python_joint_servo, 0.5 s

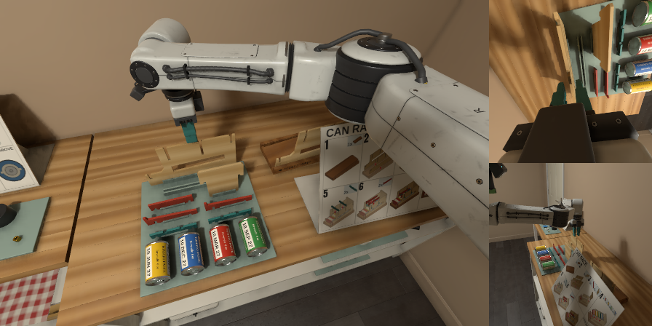R joints 23 82 -91 79 82 -88 156, 950 110 195, 0 0 -100, -98 17 0, 22. Torso joints 570. Base. Camera 510 163 605, 56 -27 -79, -43 -90 0
arm.servo_j([0.395, 1.430, -1.586, 1.375, 1.436, -1.533, 2.729])
arm.gripper.move(0.022)
torso.move(0.570)
base.move(0.000, 0.000, 0.000)

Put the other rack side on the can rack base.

arm.servo_j([0.375, 1.412, -1.593, 1.355, 1.414, -1.518, 2.737])
